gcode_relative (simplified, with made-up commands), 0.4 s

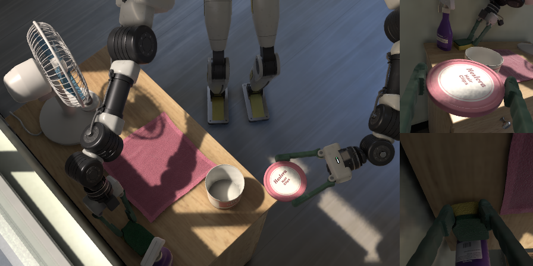R 834 -433 37, 33 24 -91, -69 72 -6, 39. L 774 29 136, 20 -96 -19, -98 -20 0, 117. Camera 1212 -197 1379, -43 0 -90, 7 100 -3

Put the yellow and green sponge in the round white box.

T1 G91 G1 X-12.6 Y9.4 Z25.3 A-4.9 B5.2 C7.2 S38.2
T2 G91 G1 X0.0 Y0.0 Z0.0 A0.0 B0.0 C0.0 S108.0
